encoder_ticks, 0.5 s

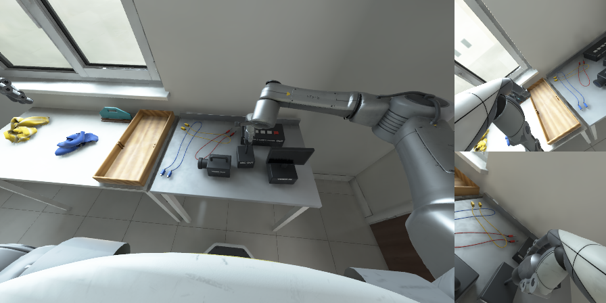R joints 74 43 -75 100 -134 70 -106, 632 -48 222, 0 0 -100, 99 11 0, 39, tips 13 20 134, 26 73 136, 7 76 136, -12 68 132. L joints -25 76 66 129 92 -95 22, 366 567 510, 0 0 -100, -100 0 0, 104, tips 9 10 133, 25 -112 135, 7 -113 135, -11 -113 131. Torso joints 850. Base. Head 5 52. Camera 131 9 741, 60 5 -80, 9 -100 0
2886,2533,1198,3183,528,2844,838,39,13,20,134,26,73,136,7,76,136,-12,68,132,1762,2913,2799,3513,3100,966,2297,104,9,10,133,25,-112,135,7,-113,135,-11,-113,131,850,0,0,2048,2107,2645

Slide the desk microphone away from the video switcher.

2881,2565,1194,3309,510,2906,911,24,15,52,125,23,53,129,7,63,131,-12,68,132,1762,2912,2799,3514,3099,966,2296,104,9,10,133,25,-112,135,7,-113,135,-11,-113,131,851,0,0,2048,2107,2645
